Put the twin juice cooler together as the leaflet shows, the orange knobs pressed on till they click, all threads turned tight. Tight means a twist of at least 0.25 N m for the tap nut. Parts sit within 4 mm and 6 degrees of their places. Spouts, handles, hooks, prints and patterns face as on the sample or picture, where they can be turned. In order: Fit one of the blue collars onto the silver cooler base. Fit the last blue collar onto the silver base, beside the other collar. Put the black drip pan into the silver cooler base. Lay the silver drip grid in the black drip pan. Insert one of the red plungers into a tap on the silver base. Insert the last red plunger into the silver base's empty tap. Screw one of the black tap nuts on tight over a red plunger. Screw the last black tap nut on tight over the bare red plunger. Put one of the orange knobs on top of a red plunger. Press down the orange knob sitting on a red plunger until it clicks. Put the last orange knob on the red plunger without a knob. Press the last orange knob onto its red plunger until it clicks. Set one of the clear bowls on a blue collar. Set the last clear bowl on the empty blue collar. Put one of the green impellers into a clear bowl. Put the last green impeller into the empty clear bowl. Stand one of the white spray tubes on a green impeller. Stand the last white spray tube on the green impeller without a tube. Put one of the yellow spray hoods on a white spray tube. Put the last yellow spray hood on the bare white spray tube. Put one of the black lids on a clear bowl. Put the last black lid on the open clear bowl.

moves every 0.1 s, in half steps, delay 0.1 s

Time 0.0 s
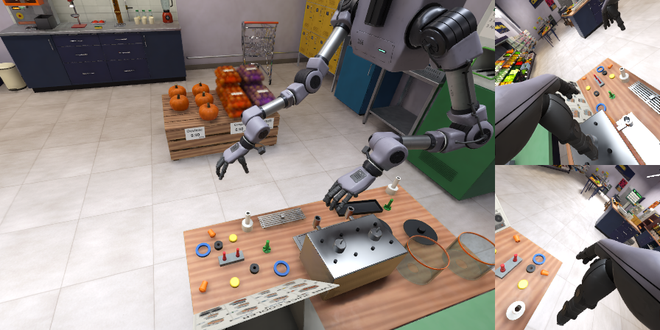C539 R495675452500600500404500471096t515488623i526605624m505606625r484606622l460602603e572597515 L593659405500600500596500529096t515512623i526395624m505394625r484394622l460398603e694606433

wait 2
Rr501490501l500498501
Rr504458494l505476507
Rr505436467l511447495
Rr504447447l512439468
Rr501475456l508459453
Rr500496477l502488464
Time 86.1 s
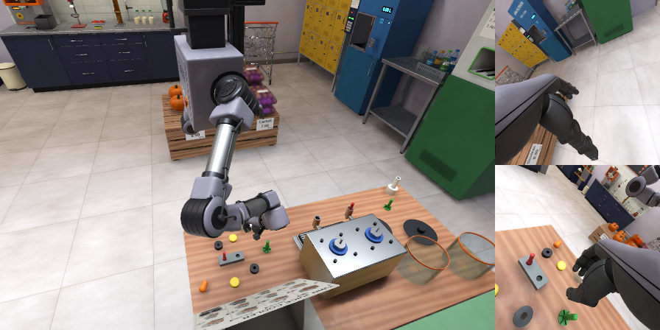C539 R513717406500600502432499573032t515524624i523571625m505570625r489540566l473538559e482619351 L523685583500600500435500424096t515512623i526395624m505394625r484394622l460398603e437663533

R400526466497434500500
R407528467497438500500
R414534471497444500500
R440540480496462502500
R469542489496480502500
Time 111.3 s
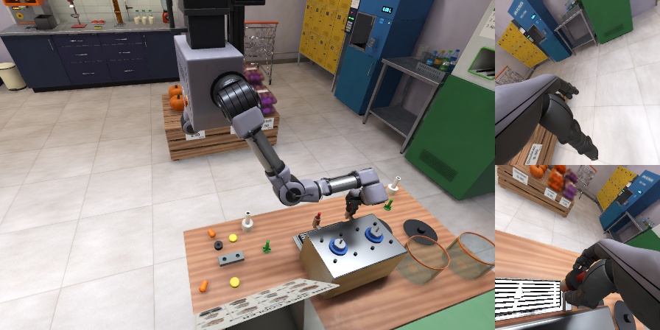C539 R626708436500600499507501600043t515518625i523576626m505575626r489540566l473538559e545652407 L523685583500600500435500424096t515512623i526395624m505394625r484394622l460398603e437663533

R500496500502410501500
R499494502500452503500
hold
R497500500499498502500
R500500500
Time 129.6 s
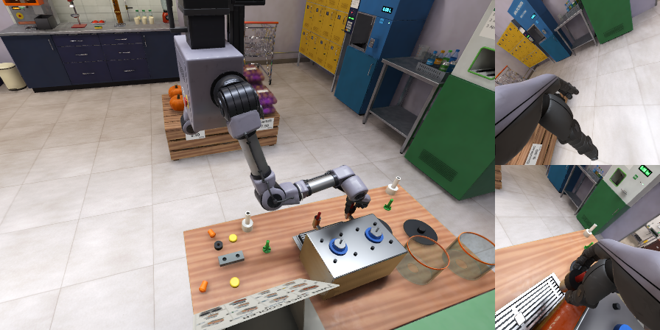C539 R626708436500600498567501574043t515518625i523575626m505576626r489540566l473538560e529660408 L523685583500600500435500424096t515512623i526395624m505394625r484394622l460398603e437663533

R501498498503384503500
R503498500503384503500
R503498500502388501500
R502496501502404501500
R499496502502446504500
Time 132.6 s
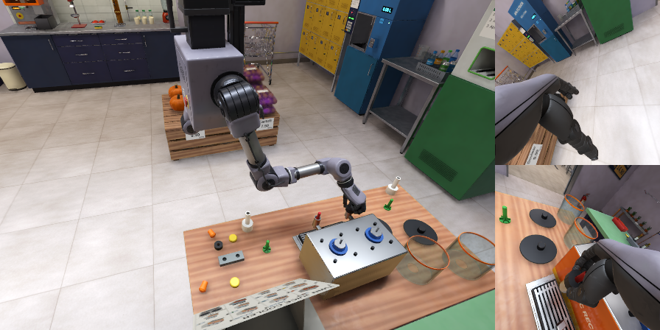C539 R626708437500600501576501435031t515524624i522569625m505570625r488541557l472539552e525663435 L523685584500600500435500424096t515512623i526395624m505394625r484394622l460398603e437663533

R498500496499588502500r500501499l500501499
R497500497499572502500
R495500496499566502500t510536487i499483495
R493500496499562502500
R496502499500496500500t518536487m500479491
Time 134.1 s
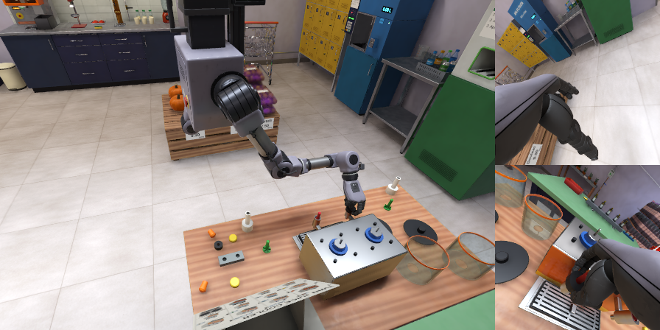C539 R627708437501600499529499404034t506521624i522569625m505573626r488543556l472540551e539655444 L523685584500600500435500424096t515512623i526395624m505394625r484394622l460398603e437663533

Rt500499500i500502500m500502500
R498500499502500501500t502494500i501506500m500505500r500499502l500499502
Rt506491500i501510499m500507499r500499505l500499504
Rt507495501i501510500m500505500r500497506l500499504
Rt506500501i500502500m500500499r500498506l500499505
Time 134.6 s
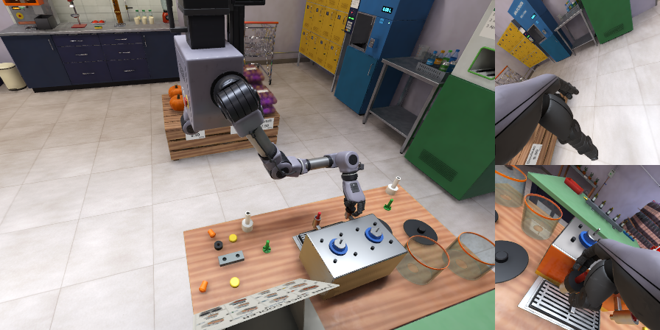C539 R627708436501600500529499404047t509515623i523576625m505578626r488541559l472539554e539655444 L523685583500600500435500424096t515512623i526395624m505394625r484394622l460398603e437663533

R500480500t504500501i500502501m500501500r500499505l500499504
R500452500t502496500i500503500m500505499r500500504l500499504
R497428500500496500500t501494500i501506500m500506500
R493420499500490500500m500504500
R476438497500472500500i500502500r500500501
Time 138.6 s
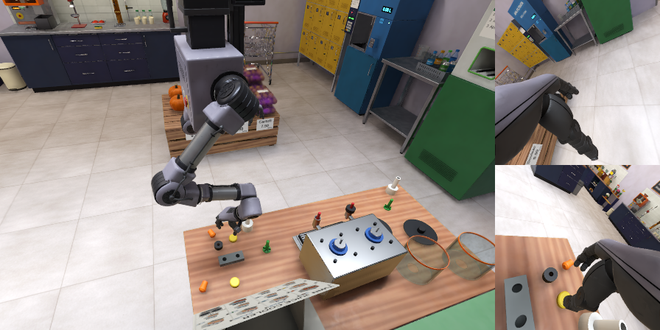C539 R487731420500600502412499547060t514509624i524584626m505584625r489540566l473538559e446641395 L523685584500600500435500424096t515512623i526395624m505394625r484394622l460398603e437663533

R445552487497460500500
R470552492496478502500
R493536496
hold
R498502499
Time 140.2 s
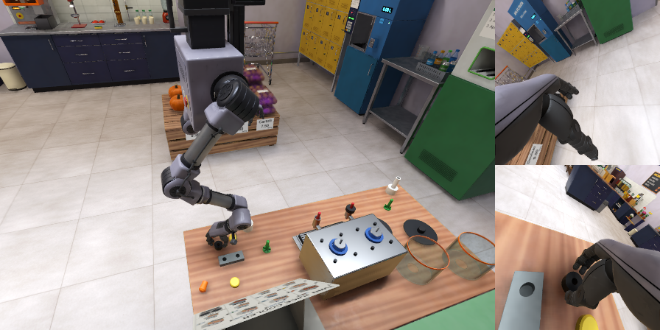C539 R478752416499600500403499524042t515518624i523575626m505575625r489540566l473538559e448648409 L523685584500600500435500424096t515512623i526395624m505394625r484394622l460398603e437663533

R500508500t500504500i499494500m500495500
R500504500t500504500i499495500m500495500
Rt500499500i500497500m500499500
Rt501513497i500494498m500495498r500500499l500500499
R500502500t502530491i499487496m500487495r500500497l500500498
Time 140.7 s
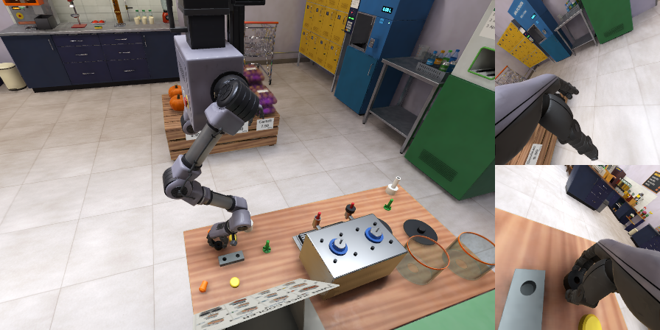C539 R478754416500600500403500524036t515519625i523570626m505570626r489540566l473538559e449649409 L523685584500600500435500424096t515512623i526395624m505394625r484394622l460398603e437663533

Rt504539485i499482494m500483493
Rt503530490i499486496m500486495r500500497l500500498
Ri499485496m500485495r500500497l500500498
Rt504529491l500500498
R500490500r500500497l500500498
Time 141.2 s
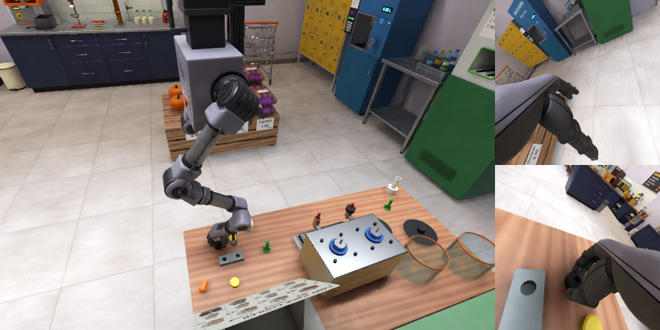C539 R478754416500600500403499524031t515523624i522569625m505570625r489540562l473538556e449649409 L523685584500600500435500424096t515512623i526395624m505394625r484394622l460398603e437663533

R503468500
R518446500500502500500r500501497l500501498
R550434501500508500500t504531489i499483495m500484493r500501497l500501498
R581428501500512500500t504535487i498481495m500482493l500501498
R602426504500514500500t505539484i498479493m500480491r500501498l500501498
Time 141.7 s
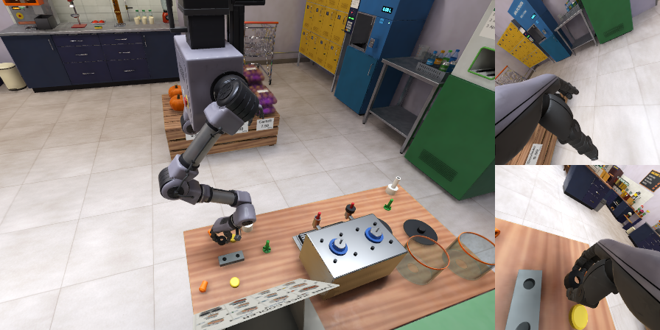C539 R485742416500600500404500527031t515523624i522569625m505570625r488541558l473539553e447646406 L523685584500600500435500424096t515512623i526395624m505394625r484394622l460398603e437663533

R614424506500518500500t505541483i498479493m500479491l500501498
R618424507500520500500r500502499
R617426506500520500500
R618424507500522500500
R615428507503522500500
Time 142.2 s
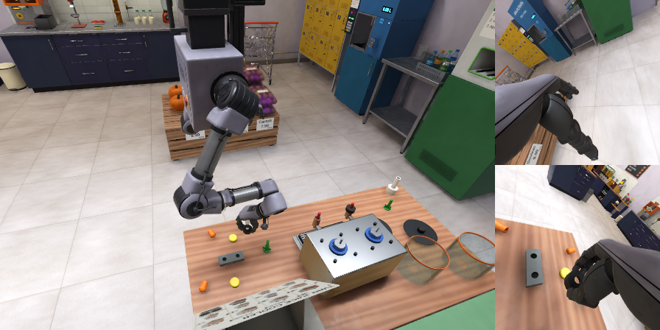C539 R514723418500600499410500543031t514523624i522569625m505569625r488543556l472540551e463650390 L523685584500600500435500424096t515512623i526395624m505394625r484394622l460398603e437663533

R615430507503524500500
R620428508502526501500
R620432508500526500500
R620436508501528498500
R621438507503530500500
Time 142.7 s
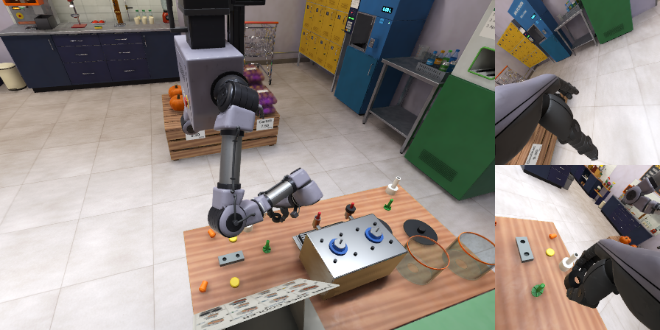C539 R544704420500600499421500561031t514523624i522569625m505569625r488543556l472540551e494647371 L523685584500600500435500424096t515512623i526395624m505394625r484394622l460398603e437663533

R622442505502532501500
R625448508500534500500
R625460508501534498500
R612484505501534498500t507541483
R591508502500528500500
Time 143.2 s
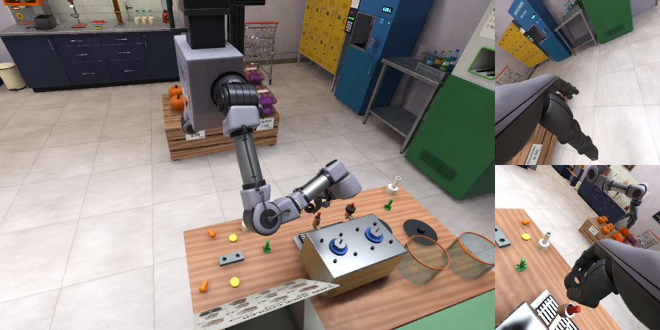C539 R576691422500600500443499582031t514523624i522569625m505569625r488543556l472540551e519643369 L523685584500600500435500424096t515512623i526395624m505394625r484394622l460398603e437663533

R548534502498516499500
R516542500
R497528500
Rt505540483m500481492
Rt504532488i499484495m500485494l500501499
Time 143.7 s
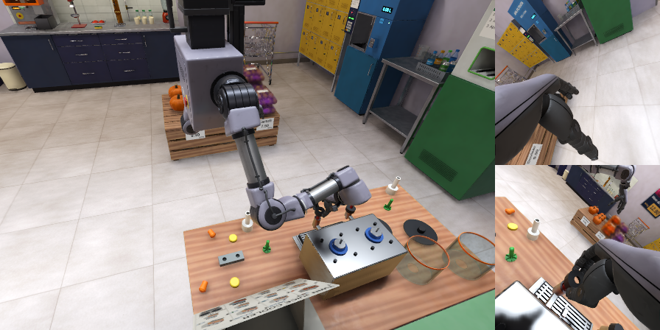C539 R585697422500600500451500587031t516523624i522569625m505569625r488543556l472540551e524648378 L523685584500600500435500424096t515512623i526395624m505394625r484394622l460398603e437663533

R500500500t504530490i499485496m500486495
R500502500
R500506500t503530490
R500508500
R500510500
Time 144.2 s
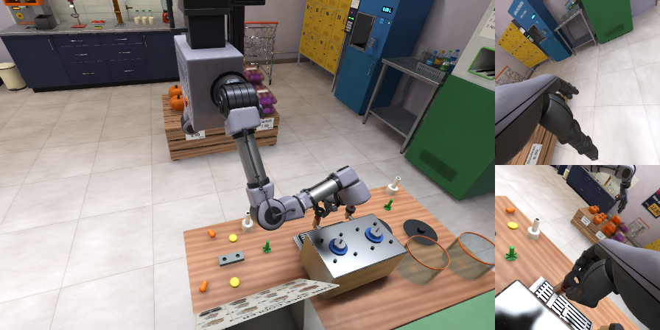C539 R586698422500600500451500587031t516523624i522569625m505569625r488543556l472541550e524649378 L523685584500600500435500424096t515512623i526395624m505394625r484394622l460398603e437663533

R500510500
R500512500
R500512500
R500510500
R500510500
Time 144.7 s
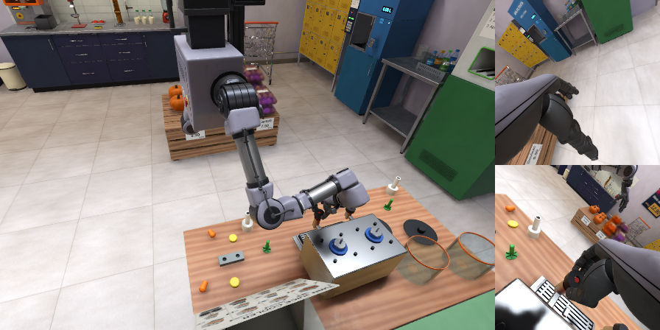C539 R586701422500600500451500587031t516523624i522569625m505569625r488543556l472541550e524650380 L523685584500600500435500424096t515512623i526395624m505394625r484394622l460398603e437663533

R500510500
R500512500
R500510500
R500510500
R500510500
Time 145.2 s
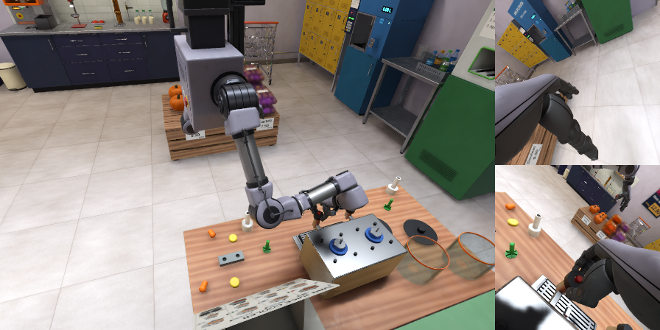C539 R585704422500600500451500587031t516523624i522569625m505569625r488543556l472541550e523651382 L523685584500600500435500424096t515512623i526395624m505394625r484394622l460398603e437663533

R500512500
R500512500
R500510500
R500510500
R500510500t502529490
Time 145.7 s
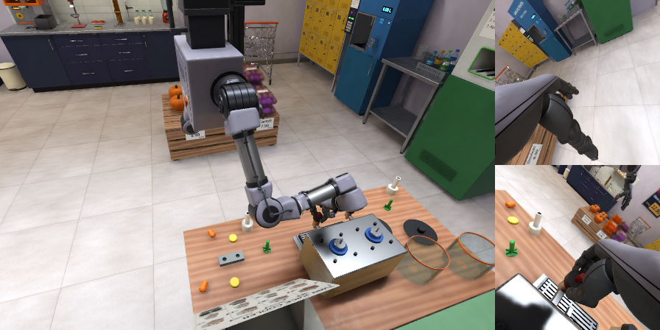C539 R586706422500600500451500587031t516523624i522569625m505569625r488543556l472541550e523652384 L523685584500600500435500424096t515512623i526395624m505394625r484394622l460398603e437663533

Rt502531489i499483495m500485494
Rt502535487i499481494m500483493
Rt503539484i498479493m500481492
Rt504541483i498478493m500480492
R500504500500516500500t503536486i499481494m500483493
R500504500500556500500t502529491i499485496m500486495
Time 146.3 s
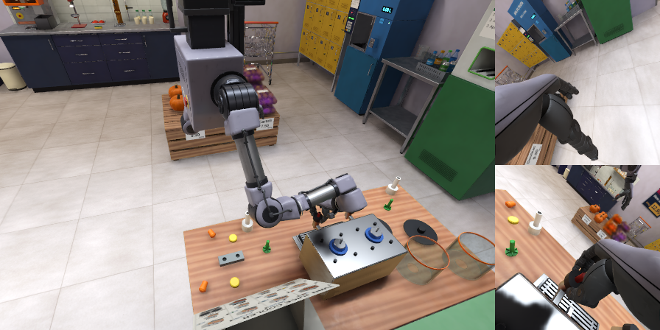C539 R586707422500600500451500587031t515523624i522569625m505569625r488543556l472541550e523653384 L523685583500600500435500424096t515512623i526395624m505394625r484394622l460398603e437663533

R502504501500592500500t502524493i499487497m500488496
R502504501500606500500t502521494i499489497m500490497
R502504501498610499500t502519495i499490497m500491497
R502504501500610497500t502518496i499491498
R502504501501610498500t501516497m500492498
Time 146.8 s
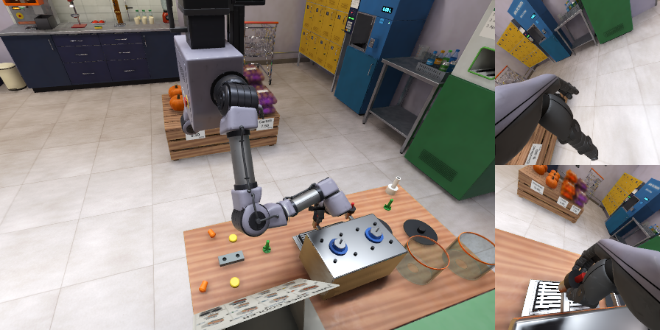C539 R586707422499600499522501598032t515523624i522569625m505570625r488543556l472541550e509646370 L523685583500600500435500424096t515512623i526395624m505394625r484394622l460398603e437663533

R500504500501608498500i500492498
R500504500498606499500t501516496m500493498
R500504500498606499500i500493498
R501504498498608499500t501515497
R501504498498608499500
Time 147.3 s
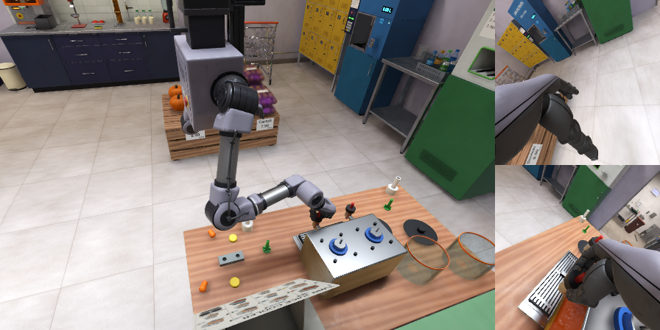C539 R586707423499600500593501537032t515522624i522569625m505570625r488543556l472541550e487657386 L523685584500600500435500424096t515512623i526395624m505394625r484394622l460398603e437663533

R501504498497610500500
R501504498497608500500
R501504498497610500500
R500504497497610500500
R500504497497612500500
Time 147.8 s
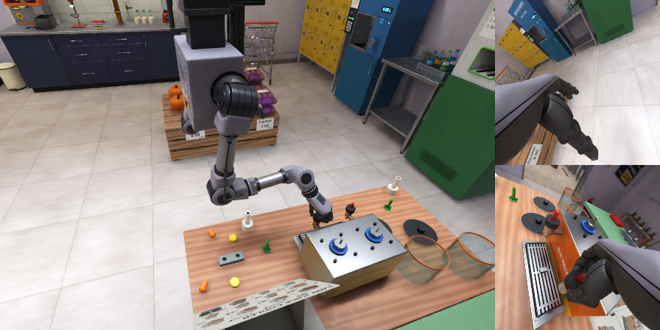C539 R586707423500600501584501445033t514521624i522569625m505569625r488543556l472541550e486666420 L523685584500600500435500424096t515512623i526395624m505394625r484394622l460398603e437663532

R498504499497610500500
R498504499499610502500
R498504499500610500500t503515497i500494499m500494499
R498504499499592502500
R498502499499554502500
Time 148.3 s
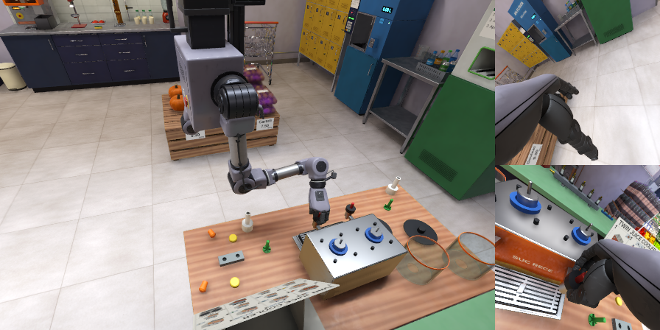C539 R587707422501600501501501400032t514522624i522569625m505570625r488543556l472541550e506666434 L523685583500600500435500424096t515512623i526395624m505394625r484394622l460398603e437663533

Rm500493498
hold
hold
R500500500
hold
hold
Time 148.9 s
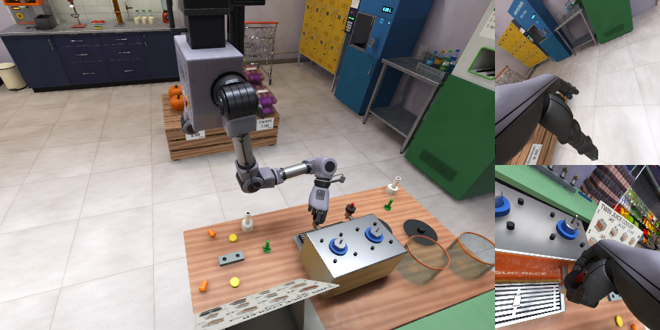C539 R586707422500600500478500402033t515522624i522569625m505570625r488543556l472541550e512666434 L523685584500600500435500424096t515512623i526395624m505394625r484394622l460398603e437663533

hold
R500502500t502510498i500495499m500495499
R500504500500498500500t501503500i500499500m500499500
R500504500500496500500t500499500i500501500m500501500
R500504500500486500500
R502504501500450500500t500499500i500501500m500501500
R499502502500412500500i500501500m500501500
R496502502500390500500t500497500i500503500m500503500
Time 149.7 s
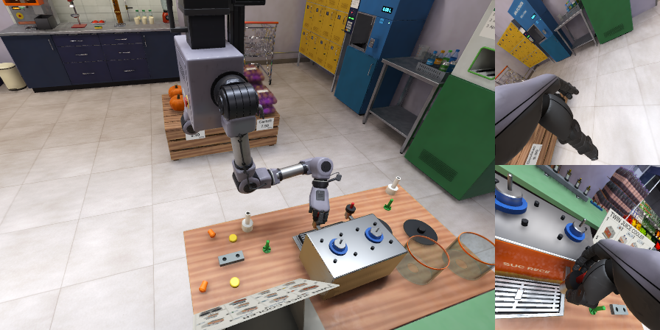C539 R587708422500600500503500400036t515520624i523571625m505572625r488543556l472541550e508666434 L523685584500600500435500424096t515512623i526395624m505394625r484394622l460398603e437663533

R499500502500384500500m500504500
R500500500501382498500t500498500i500503500
R500498500501386498500i500502500r500498505l500499504
R497498500500386497500r500497506l501498506
R499498502501384498500i500501500r500498507l500499505
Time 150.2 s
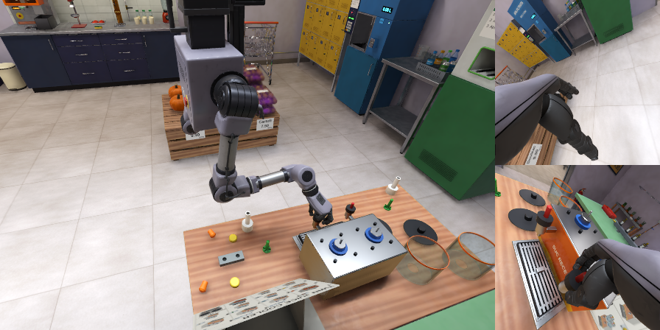C539 R586708423499600500587501451043t515517624i523575625m505576625r488542558l472540552e487666422 L523685584500600500435500424096t515512623i526395624m505394625r484394622l460398603e437663533

R499498502501386498500t500501500r500499506l500499504
R500498500503386500500l500499504
R498498499503384500500
R498498499503384500500r500500501l500499502
R498498499503384500500
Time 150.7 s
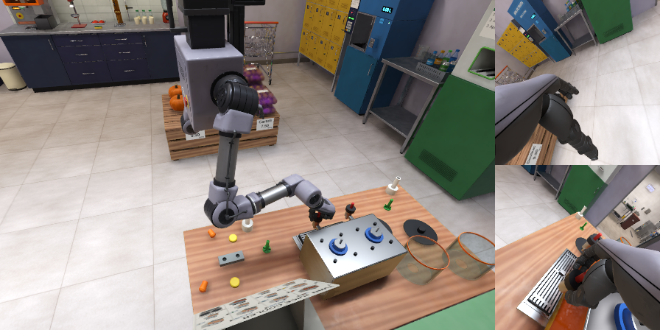C539 R586708423500600498586501550042t515518624i523575625m505576625r489540565l473538559e488657387 L523685584500600500435500424096t515512623i526395624m505394625r484394622l460398603e437663533

R500498500503386503500
R501498498503386503500
R501498498503384503500
R501498498502386501500
R500498500502384501500
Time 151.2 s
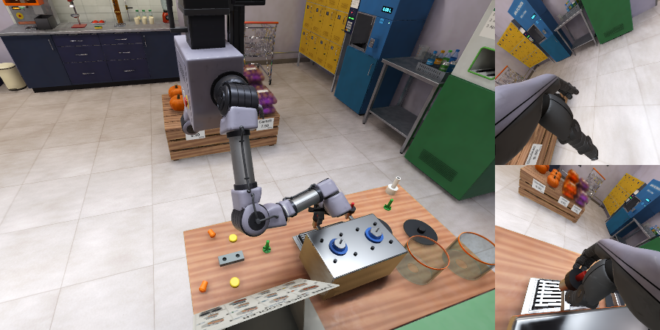C539 R586708422501600499501501600042t515518624i523575625m505576625r489540566l473538559e511647372 L523685583500600500435500424096t515512623i526395624m505394625r484394622l460398603e437663533

R500498500500384503500
R502498501500390503500
R500496503500428503500
R499498502499470504500
hold
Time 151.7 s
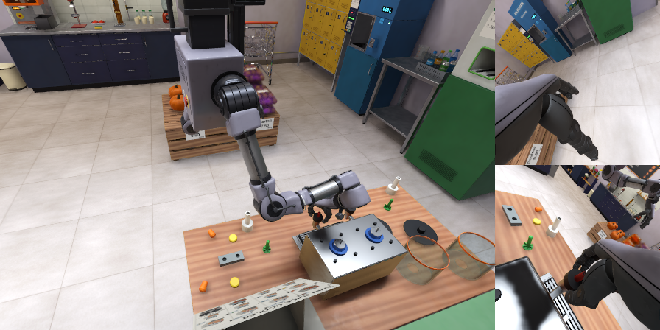C539 R586708422501600501427500569042t515518624i523575625m505576625r489540566l473538559e527655392 L523685584500600500435501424096t515512623i526395624m505394625r484394622l460398603e437663532

hold
R502498501t500502500i500499500m500498500
R500496500500502500500t500505500i500495500m500495500
R500496500500504500500m500495500
R500498500500514500500t500505500i500495500m500495500
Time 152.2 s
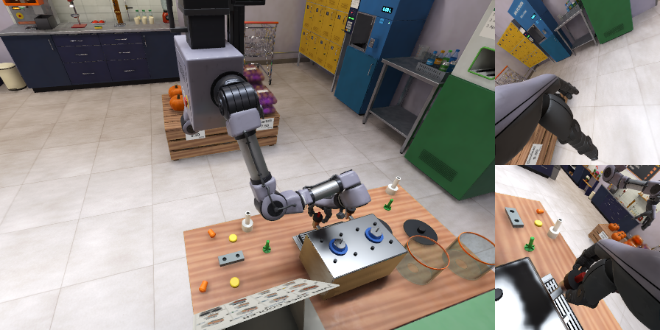C539 R586707422500600500427500569037t515520624i523573625m505573625r489540566l473538559e528656394 L523685584500600500435500424096t515512623i526395624m505394625r484394622l460398603e437663533

R500500500498550499500t500499500i500495500m500499500
R500502500498590499500t500504499i500499500m500498499
R498500499501610498500t501509498i500497499m500496498r500500498l500500499
R500500500501614498500t502515497i500494499m500493498r500500497l500500497
R500500500501614498500t502514497i499493498
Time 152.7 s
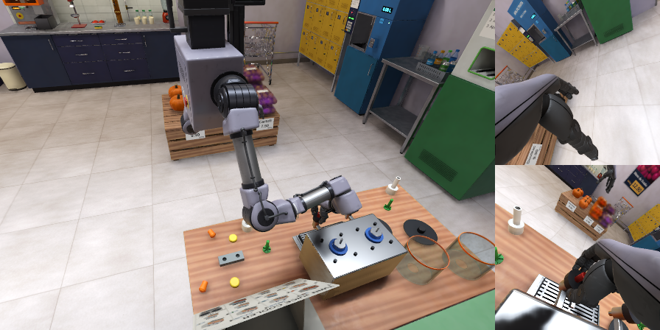C539 R586707422500600499484501599034t514522624i523571625m505571625r489540565l473538559e519650378 L523685584500600500435500424096t515512623i526395624m505394625r484394622l460398603e437663533

R502500501501616498500i499492498m500492498r500500497
R500500503501616498500r500500497l500500498
R500500503501618496500l500500498
R502500501500618497500t501514497r500500497l500500498
R502500501500618497500l500501498
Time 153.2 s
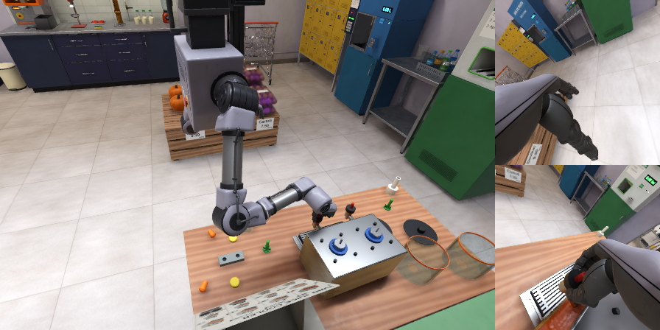C539 R586708422499600500577501564033t515523624i523570625m505570625r489540560l473538555e496650374 L523685583500600500435500424096t515512623i526395624m505394625r484394622l460398603e437663533

R503500500498616499500
R503500500497616497500r500501498l500501498
R503500500496618499500
R503500500497618500500
R503500500497616500500r500501499l500501498
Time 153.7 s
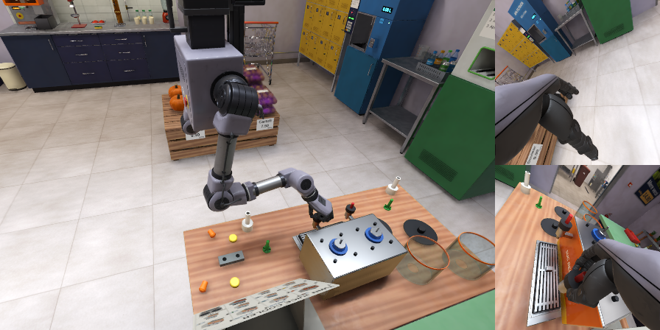C539 R586708423499600501594501466032t515523624i523570625m505570625r488541557l473539552e483664409 L523685584500600500435500424096t515512623i526395624m505394625r484394622l460398603e437663532

R501500498497614500500
R501500498497616500500
R501500498497618500500t502515497m500494498r500501499
R501500498499618502500
R501498498499608502500
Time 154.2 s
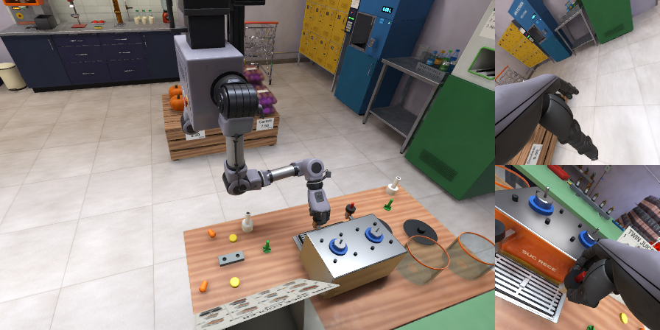C539 R586708422501600501519500402032t514522624i523570625m505570625r488542556l472540551e498667432 L523685584500600500435500424096t515512623i526395624m505394625r484394622l460398603e437663532

R501498498497570503500
R500498500497528503500
hold
hold
Rt503511498i500495499m500495498
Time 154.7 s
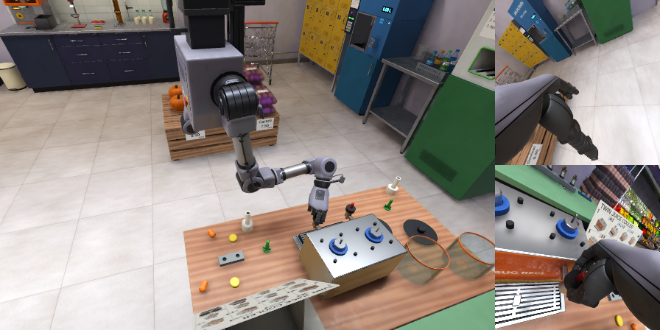C539 R586708422500600500478500403033t514522624i523570625m505570625r488543556l472540551e512666435 L523685584500600500435500424096t515512623i526395624m505394625r484394622l460398603e437663533

R501498498500498500500t501504500i500498500m500498500
R501498498500496500500t500499500i500501500m500501500
R501500498500486500500
R500500500500450500500i500501500m500501500
R499500502500410500500t500499500i500501500m500501500
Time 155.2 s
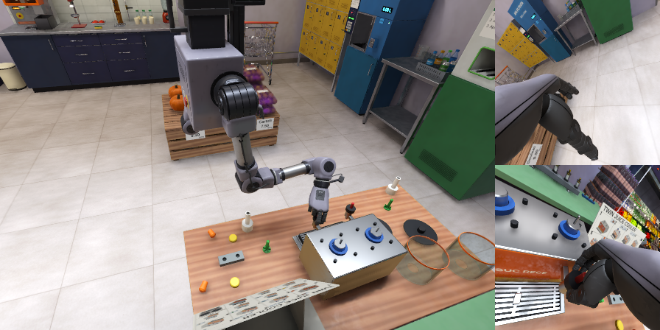C539 R587708422500600500486500401036t514520624i523571625m505572625r488543556l472540551e511666434 L523685584500600500435500424096t515512623i526395624m505394625r484394622l460398603e437663533

R496502502500388500500t500497500i500503500m500503500
R497502500500384500500
R500500500501382498500r500500501l500500501
R500498500501384498500i500502500m500501500r500499505l500499504
R497498500501382498500t501500500m500501500r500497506l501497505
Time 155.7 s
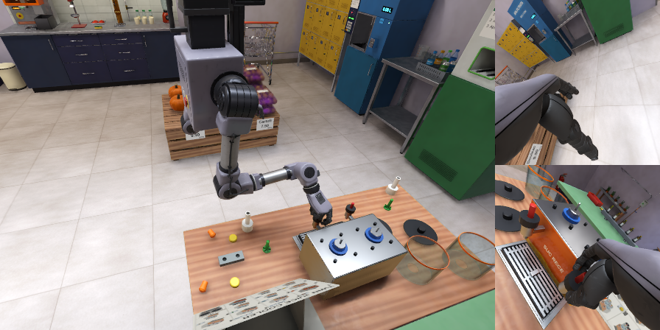C539 R586708422499600500575501433042t514518624i523574625m505575625r488543556l472540551e490667426 L523685584500600500435500424096t515512623i526395624m505394625r484394622l460398603e437663533

R497498500501382498500r500497507l501498506
R499500502501386498500r500499505l500499505
R499500502501384498500r500500504
R500498500503384500500l500500502
R498498499502384501500
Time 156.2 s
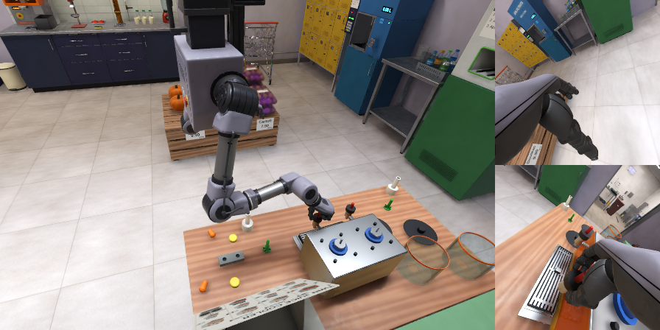C539 R586708423500600499595500531043t515518624i523575625m505576625r489540565l473538559e485660394 L523685584500600500435500424096t515512623i526395624m505394625r484394622l460398603e437663533

R498498499502386501500
R499500502503384503500
R500500500503386503500
R500498500503384503500
R500498500503384503500
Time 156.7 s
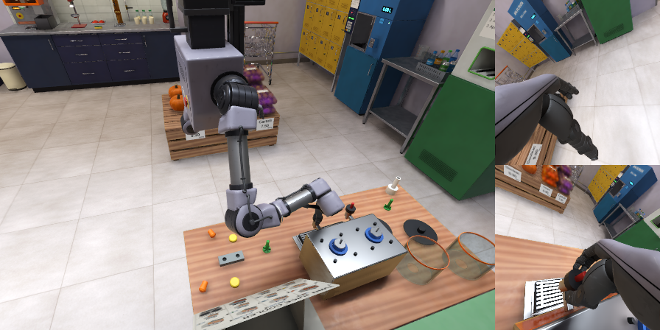C539 R586708422501600498522501598043t515518624i523575625m505576625r489540566l473537559e506647371 L523685583500600500435500424096t515512623i526395624m505394625r484394622l460398603e437663533

R500498500503382503500
R500498500500382503500
R500498500500392503500
R500498503500430503500
hold
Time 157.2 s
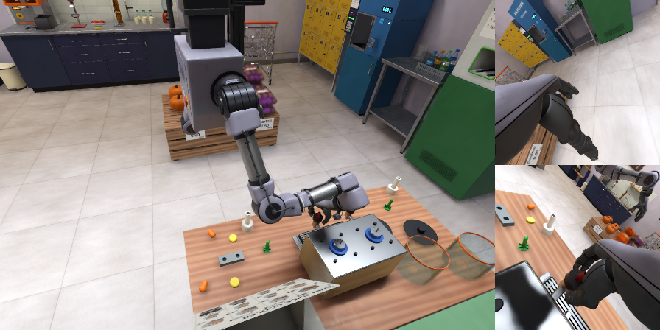C539 R586708422501600501430500572043t515518624i523575625m505576625r489540566l473537559e526655390 L523685584500600501435501424096t515512623i526395624m505394625r484394622l460398603e437663532

hold
R498500499499500502500
Rt500502500i500499500m500498500
Rt500505500i500496500m500495500
R498498499499502502500t500505500m500495500
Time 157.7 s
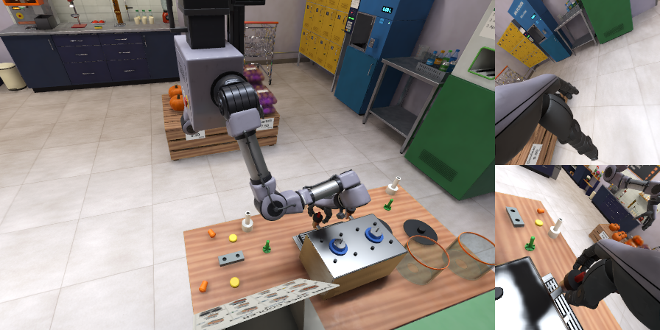C539 R586708422500600500427500568041t515518624i523575625m505575625r489540566l473537559e528656394 L523685584500600500435500424096t515512623i526395624m505394625r484394622l460398603e437663533

R499498502499504502500t500505500i500496500m500495500
R500500500500514500500t500499500i500496500m500499500
R500500500500550500500
R498500499500590500500t501505499i500499500m500498499
R498500499500612500500t501511498i500497499m500495498r500500498l500501498
